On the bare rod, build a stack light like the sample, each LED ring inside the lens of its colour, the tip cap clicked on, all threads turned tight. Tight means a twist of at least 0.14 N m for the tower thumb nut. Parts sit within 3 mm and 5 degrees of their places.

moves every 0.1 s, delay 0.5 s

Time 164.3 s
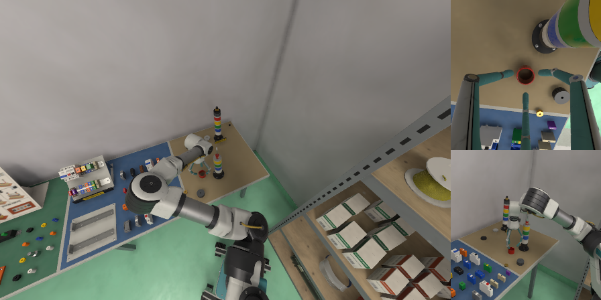C553 R461721374500600500507500400064t500462699i533519699m467519699e442607292 E426553

hold
R501507499
R500516499500501500500
R501522499
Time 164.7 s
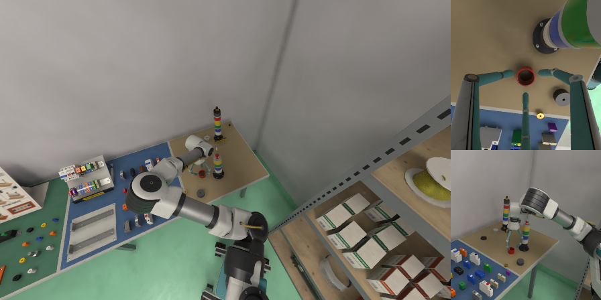C553 R460721373500600500507500400064t500462699i533519699m467519699e442607292 E426553

R500521499
R501513499
hold
hold
hold
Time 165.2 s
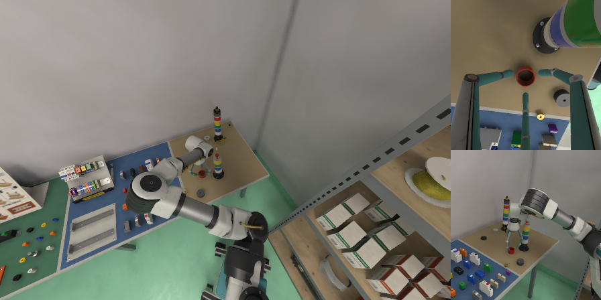C553 R460725374500600500507500400064t500462699i533519699m467519699e441610293 E426553

Rt500502500i498499500m502499500
Rt500508500i493496500m507497500
Rt500511500i490494500m510495500
Rt500502500i497498499m503499500
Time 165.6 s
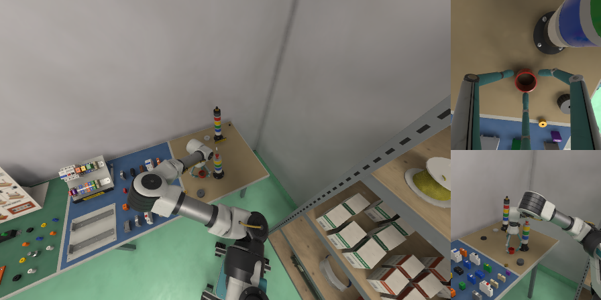C553 R460729374500600500507500400064t500462699i533519699m467519699e440611294 E426553

Rt500506499i492495498m508495499
Rt500510498i487492497m513493497
R501496499i486492497m513492497
R501486498
R500472498
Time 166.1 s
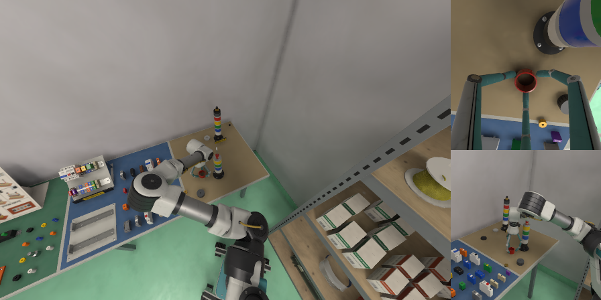C553 R460729374500600500507500400047t500471699i526515699m474515699e440611294 E426553

R500455498
R501442499
R501435499e514474487
R502432499
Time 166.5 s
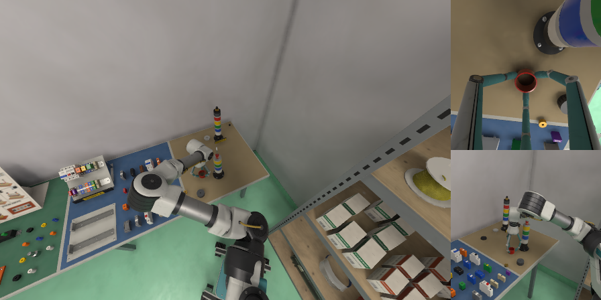C553 R460729374500600500507500400045t500471699i525514699m475514699e441611294 E426553

R502431498
R503430498
R504431498m513494497
R506432498
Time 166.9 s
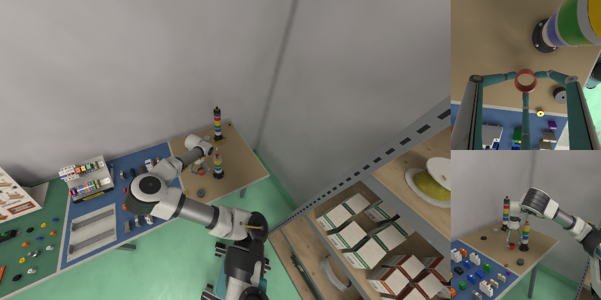C553 R460714373500600500507500400045t500471699i525514699m475514699e444604288 E426553

R510440497e516481497
R514447495e516482498
R522451494e518481499
R529449494500499500500e520480500
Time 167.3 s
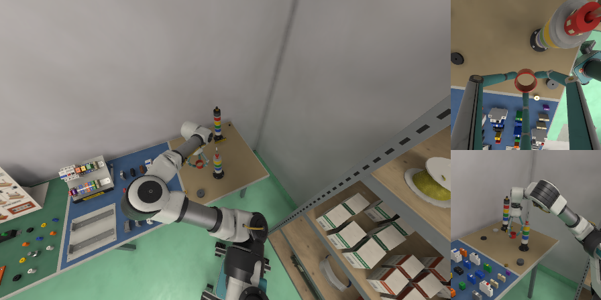C553 R461690373500600500507500400045t500471699i525514699m475514699e449595282 E426553

R536450495e522479502
R540453496e522480505
R537466497e519484507
R530479499e514489508
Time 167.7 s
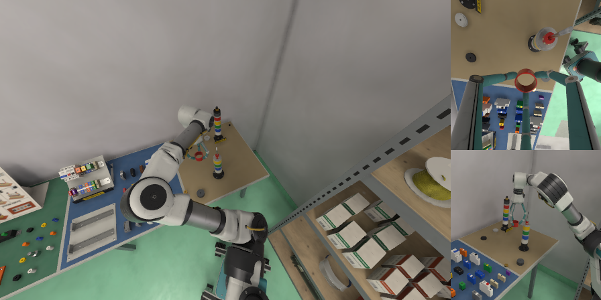C553 R464670373500600500507500400045t500471699i525514699m475515699e455588280 E426553

R518490500
hold
R502498499500500499500
R501499498
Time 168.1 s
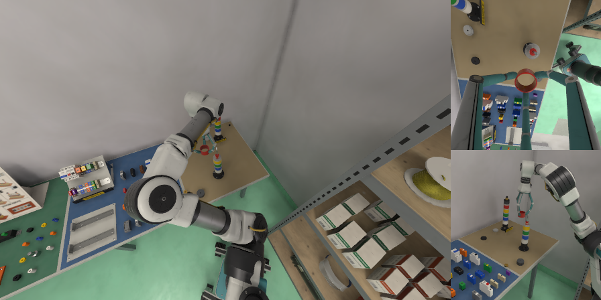C553 R476654372499600501507501400045t500471699i525514699m475515699e463581279 E426553

hold
hold
hold
R509500504500500501500
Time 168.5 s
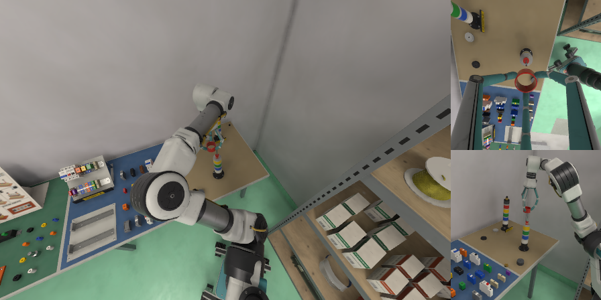C553 R482650372500600500507500400045t500471699i525514699m475515699e465579280 E426553

R516502508
R520506511
R517512509500500501500
R510525505
R504537501
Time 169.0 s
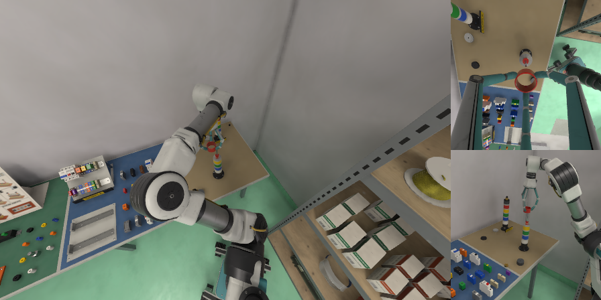C553 R482650372500600500507500400045t500471699i525514699m475515699e465579281 E426553

R502547499e492508511
R500549498
R501542498
R501532498
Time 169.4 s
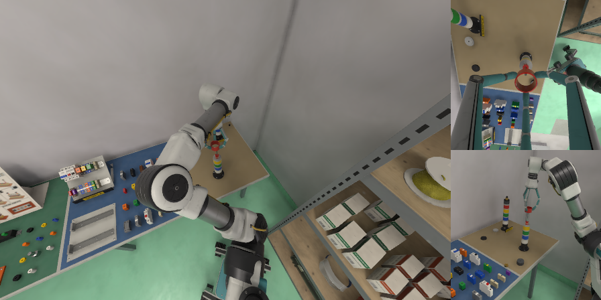C553 R488654376499600500507500400045t500471699i525514699m475515699e466578286 E426553

R501520499
R501512498
R501505498
hold
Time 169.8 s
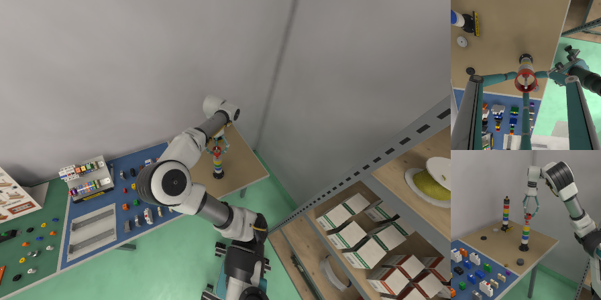C553 R488671375499600499507500400045t500471699i525514699m475515699e464581288 E426553

hold
Rt500507499i490494498m509495498
Rt500502499i497498499m503498499
R501498499t500499500i501500500m499500500
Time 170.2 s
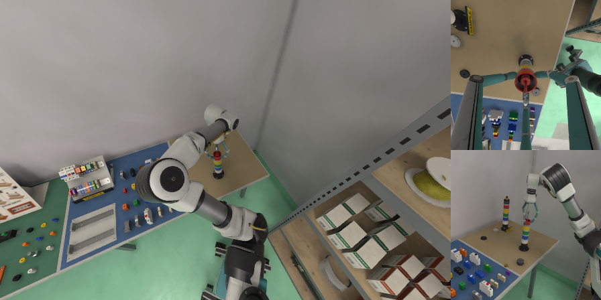C553 R489677375499600500507500400044t500471699i525514699m475515699e463582289 E426553

R501497499t500499500i501501500m499501500
R501488500t500498500i501501500m499501500
R500479502t500498500i502501500m498501500
R499474511t500495500i505503500m495503500
R498477522t500489500i510506500m490506500
R496486533500501500500t500488500i510506500m489506500
R493494540501502500500i507504500e505506538
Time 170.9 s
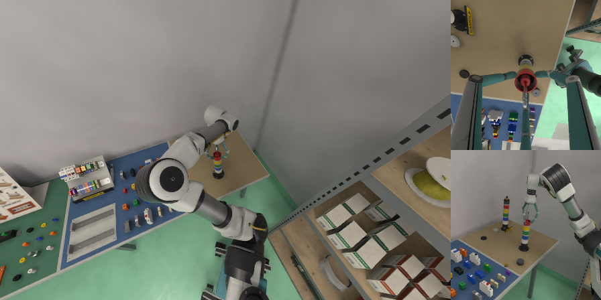C553 R489677375499600500507500400048t500470699i527515699m474515699e463582289 E426553

R487505546502504501500
R482513550504505501500
R478521552505506500500
R476525552506507500500
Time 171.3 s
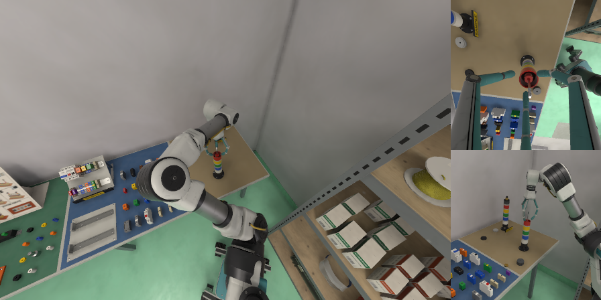C553 R488669381499600500507500400066t500460699i534520699m466520699e464582294 E426553

R476527551507508500500
R476528550508509500500
R476530549508510500500
R475531548509512499500
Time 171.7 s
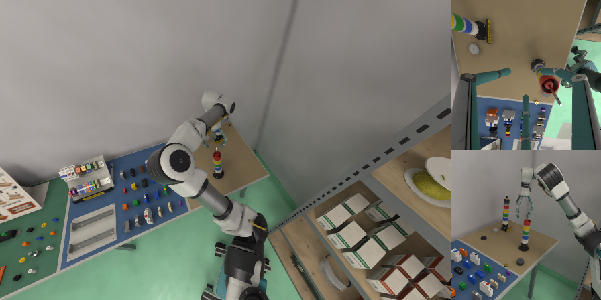C553 R483671397499600502503502400077t500455699i539522699m461522699e463587307 E426553

R477533546510513499500
R479535544511514499500
R483538543511514498500
R487541542511514498500
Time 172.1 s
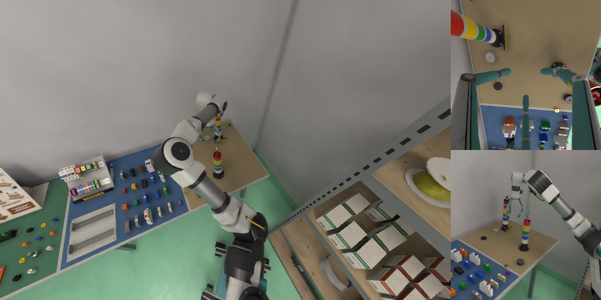C553 R474681416500600509493509401077t500455699i539522699m461522699e459598319 E426553

R492543544510513497500
R495543545509512497500
R498541545508511497500
R499538542507510498500
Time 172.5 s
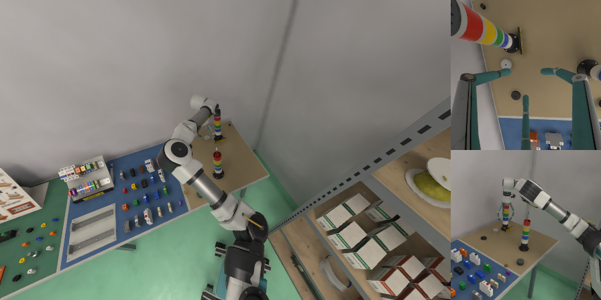C553 R466695435505598521476522405077t500455699i539522699m461522699e455612327 E426553

R499531531506507499500
R500523520504505499500
R500512509
hold
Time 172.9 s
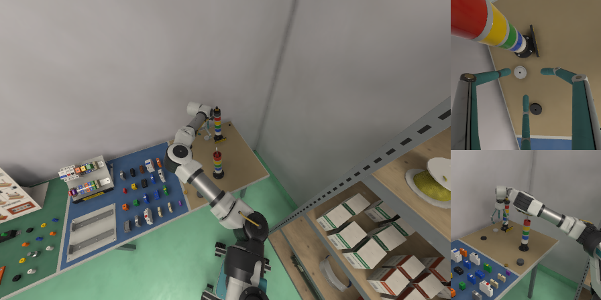C553 R464709449512595529464531412077t500455699i539522699m461522699e454630337 E426553

R501500499
hold
hold
hold
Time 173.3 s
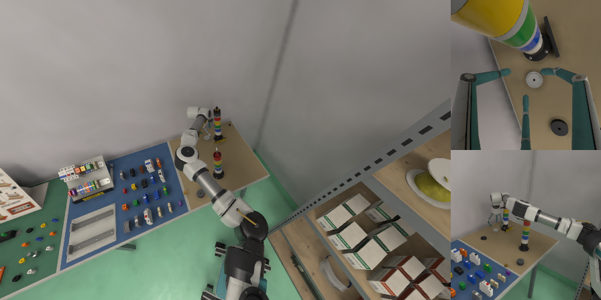C553 R464720460517593533457537417077t500455699i539522699m461522699e458641344 E426553

hold
R501504497
R502511496
R502518496
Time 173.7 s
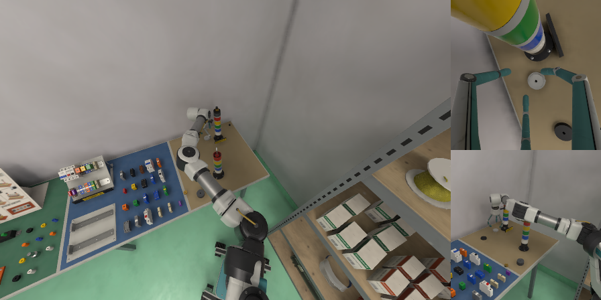C553 R464721461517593533457537418077t500455699i539522699m461522699e458641344 E426553

R501520497
R501518498
R502514498e506511507
R501508498
hold
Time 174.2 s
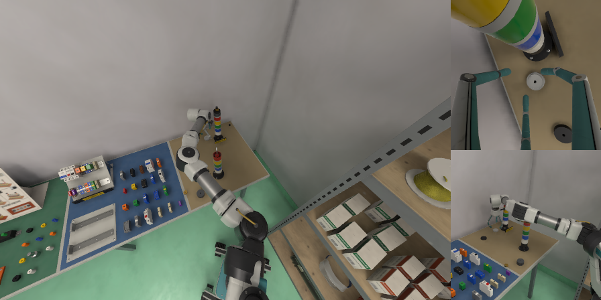C553 R464725460517593533457537418077t500455699i539522699m461522699e457642344 E426553

Rt500499501
Ri501501501
Rm500501501
Rt500503500i498499501m502499501
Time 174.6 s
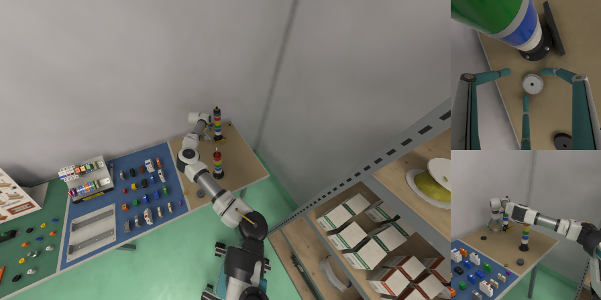C553 R464730460517593533457537418077t500455699i539522699m461522699e457645344 E426553

Rt500509499i493496500m507496500
Rt500512500i489494500m511494500
Rt500502500i497499500m503499500
Rt500506499i492496499m508496499
Rt500511498i487493497m513493497
Rt500513498i485492497m515492497
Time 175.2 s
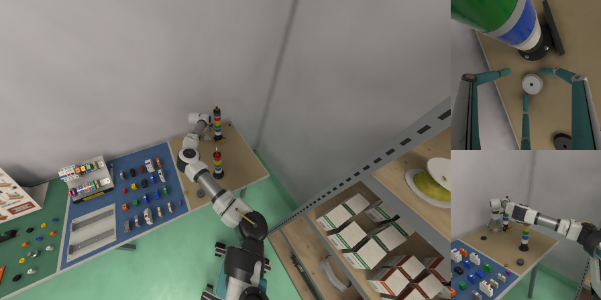C553 R464730461517593533457537418071t500458699i537520700m463521700e457645345 E426553

R501498498
R501496498t500494502i498504501m502503501
R501485497m502504501
R501471494500501500500i498505501m503504501
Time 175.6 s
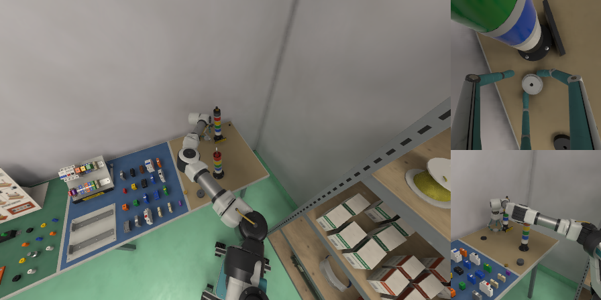C553 R464730461517593533457537418052t500469698i529515699m470515699e458645344 E426553

R501457482500504500500i497502500
R502449469500507500500i496501499m504500499
R503447457500510500500m505499499
R506447451500511500500i495500499
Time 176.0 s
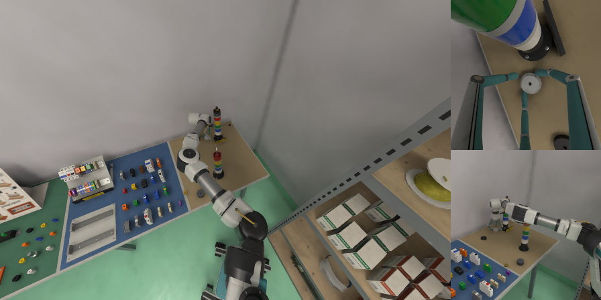C553 R464728460517593533457537418053t500469700i530516700m470516700e457644344 E426553

R511449450500513500500i495499499m505499499
R515449452500514499500i494498499m506498499
R519449454500516499500
R521448456499517499500e494479476
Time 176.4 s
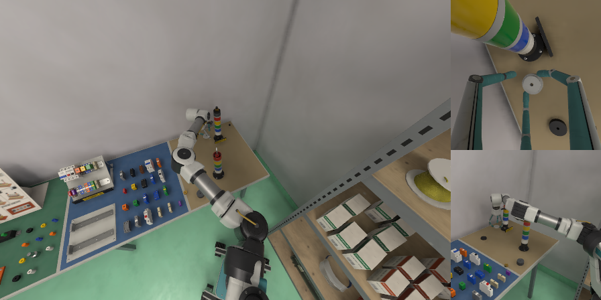C553 R464714452519593532452537421054t500469700i530518700m470518700e452634335 E426553

R524448458499518500500i493498498m507498498
R525447459499518500500i493497498
R526448459500518500500i492497498m507498498
R526448459500518499500m508498499
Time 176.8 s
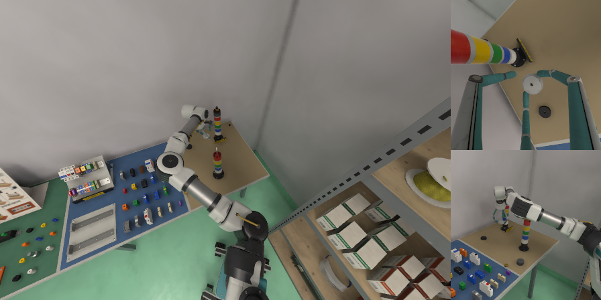C553 R469697436524593529440538430054t500469700i530518700m470517700e445624321 E426553

R526448458499517499500
R526449457499516499500i491498499
R525452454499514500500m509498499e503482480
R522456451500513500500
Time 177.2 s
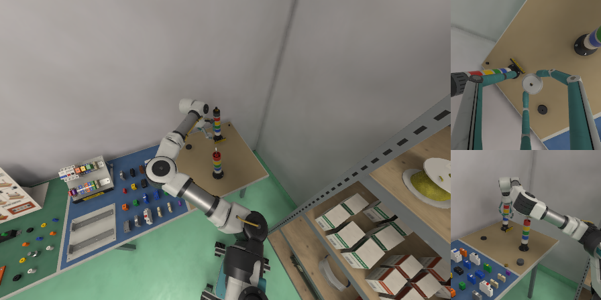C553 R477680422529593523426537444053t500469700i530516699m471516699e443617312 E426553

R516465448499511500500i491499499
R510475448499509499500i490499498m510498498
R505486455499507499500
R502493465499505499500m510497498
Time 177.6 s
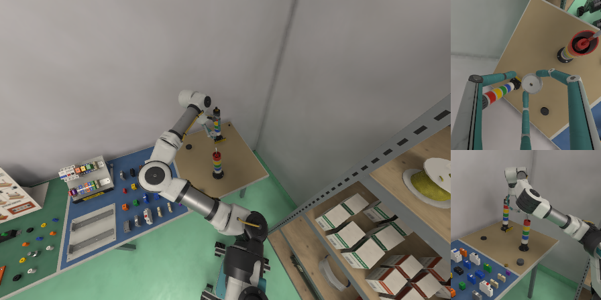C553 R486662407534593517417538459052t500469700i529516700m471516700e443611304 E426553

R501496479i489499498
Rm511497498
R501499497
Ri489499498m512498498
